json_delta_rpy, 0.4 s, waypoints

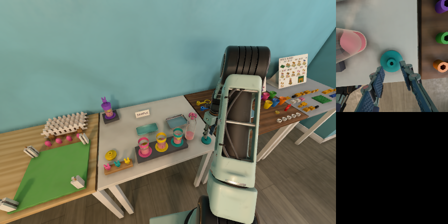R 497 -217 75, 0 -1 -100, 35 -94 1, 40. Base. Camera 3 122 739, 74 -12 -66, -16 -99 0

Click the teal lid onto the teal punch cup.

{"arm": {"position": {"x": 2.0, "y": 1.8, "z": -40.1}, "rotation": {"roll": 0.0, "pitch": -0.4, "yaw": -10.6}}, "base": {"forward": 0.0, "left": 0.2, "turn_left": 0.0}}
